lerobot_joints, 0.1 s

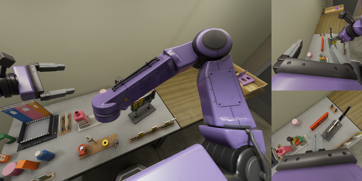R joints 121 22 70 126 40 113 92, 432 -71 1120, 58 -29 -76, -45 -89 0, 4. L joints 127 70 70 120 126 44 -73, 485 106 1280, 33 -84 -43, -90 -14 -41, 94. Torso joints 843. Base. Camera 122 -29 1555, 60 -24 -76, -37 -93 0
{"right_j1.pos": 120.9, "right_j2.pos": 21.6, "right_j3.pos": 70.4, "right_j4.pos": 126.2, "right_j5.pos": 40.1, "right_j6.pos": 112.6, "right_j7.pos": 91.5, "right_grip.pos": 4, "left_j1.pos": 126.6, "left_j2.pos": 70.3, "left_j3.pos": 69.5, "left_j4.pos": 119.8, "left_j5.pos": 126.5, "left_j6.pos": 43.9, "left_j7.pos": -72.6, "left_grip.pos": 100, "t1.pos": 843.3, "forward.pos": 0.0, "left.pos": 0.0, "turn_left.pos": 0.0}

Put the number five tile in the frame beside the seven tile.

{"right_j1.pos": 121.4, "right_j2.pos": 28.4, "right_j3.pos": 70.0, "right_j4.pos": 130.1, "right_j5.pos": 39.0, "right_j6.pos": 102.5, "right_j7.pos": 83.3, "right_grip.pos": 0, "left_j1.pos": 126.7, "left_j2.pos": 70.3, "left_j3.pos": 69.5, "left_j4.pos": 119.9, "left_j5.pos": 126.4, "left_j6.pos": 43.9, "left_j7.pos": -72.5, "left_grip.pos": 100, "t1.pos": 843.5, "forward.pos": -0.1, "left.pos": 0.0, "turn_left.pos": 0.0}
